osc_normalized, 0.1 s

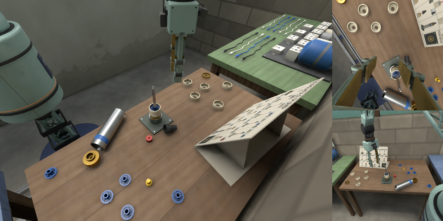R 517 -520 234, -2 0 -100, -59 -81 1, 70. Camera 136 -888 584, 44 50 -74, 75 -67 0

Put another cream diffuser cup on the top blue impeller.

[0.114, -0.009, -0.090, -0.001, 0.003, -0.040, 0.21]
